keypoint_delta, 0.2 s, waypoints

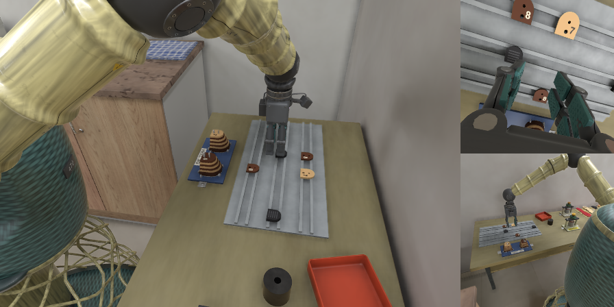R 110 505 696, 0 100 -1, -20 -1 -98, 48. Base. Camera 591, -2 61 79, 100 4 0

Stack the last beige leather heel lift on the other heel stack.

R541509474503499502504500502 B500500500
